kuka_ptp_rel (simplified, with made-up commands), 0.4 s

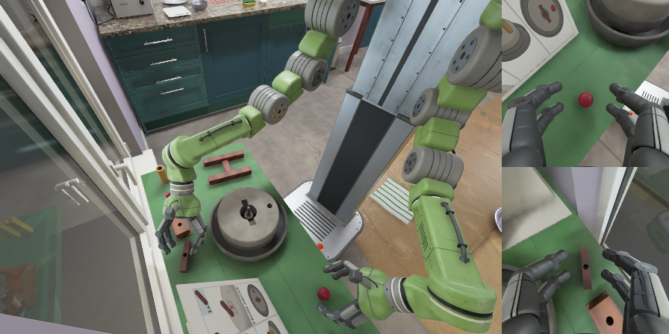R joints -1 23 36 36 53 -79 62, 732 -66 64, 45 48 -75, 72 -69 -1, 52, tips 18 -34 146, 18 33 146, -18 33 147, -18 -33 147. L joints 28 -21 75 45 77 -120 47, 512 260 58, 28 -51 -81, -87 -49 0, 70, tips 18 43 147, 18 -43 147, -18 -43 147, -18 42 147. Torso joints 689. Base. Camera 749 223 672, -43 -48 -76, -76 65 1

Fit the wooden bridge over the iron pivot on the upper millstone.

R: PTP_REL {A1 -0.14, A2 1.37, A3 -1.55, A4 -1.04, A5 -0.06, A6 1.47, A7 -0.95}
R: GRIP(52.5)
L: GRIP(70.2)
